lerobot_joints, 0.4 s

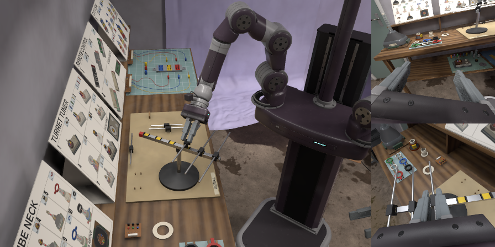R joints 45 3 44 118 111 43 20, 409 -331 220, 75 15 -64, 19 -98 -1, 15. L joints 68 62 19 110 -112 -73 148, 314 294 113, 67 -71 -22, -73 -59 -35, 94. Torso joints 708. Base. Camera 1255 293 1075, -64 -48 -60, -60 80 1
{"right_j1.pos": 44.6, "right_j2.pos": 2.8, "right_j3.pos": 43.8, "right_j4.pos": 117.8, "right_j5.pos": 110.6, "right_j6.pos": 43.0, "right_j7.pos": 19.7, "right_grip.pos": 16, "left_j1.pos": 68.5, "left_j2.pos": 62.2, "left_j3.pos": 19.4, "left_j4.pos": 110.1, "left_j5.pos": -112.1, "left_j6.pos": -72.8, "left_j7.pos": 147.6, "left_grip.pos": 100, "t1.pos": 708.5, "forward.pos": 0.0, "left.pos": 0.0, "turn_left.pos": 0.0}

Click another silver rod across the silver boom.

{"right_j1.pos": 44.3, "right_j2.pos": 3.5, "right_j3.pos": 45.9, "right_j4.pos": 116.5, "right_j5.pos": 113.0, "right_j6.pos": 43.1, "right_j7.pos": 16.7, "right_grip.pos": 0, "left_j1.pos": 68.5, "left_j2.pos": 62.2, "left_j3.pos": 19.4, "left_j4.pos": 110.1, "left_j5.pos": -112.1, "left_j6.pos": -72.8, "left_j7.pos": 147.6, "left_grip.pos": 100, "t1.pos": 708.5, "forward.pos": 0.1, "left.pos": 0.0, "turn_left.pos": 0.0}
